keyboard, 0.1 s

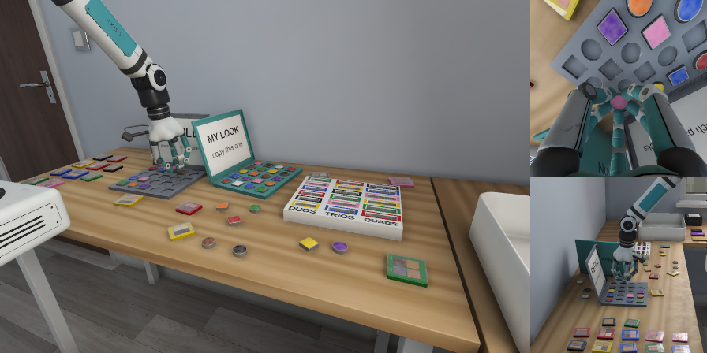R -286 278 784, 8 99 7, 44 -10 89, 24, tips 0 -20 146, 19 -6 147, 12 16 147, -12 16 146, -19 -6 147. Base. Camera 333, -2 38 92, 100 4 0

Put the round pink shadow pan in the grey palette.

> d11 f6 w9 x15
